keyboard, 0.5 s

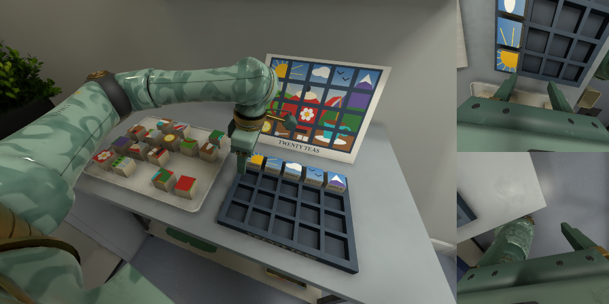R 366 371 -31, 0 100 0, 87 0 -50, 110. L 47 349 319, 1 100 1, -36 1 -93, 62. Base. Head 30 45. Camera 450, 0 71 71, 100 0 0

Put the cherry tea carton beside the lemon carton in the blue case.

L> a142 w15 q1
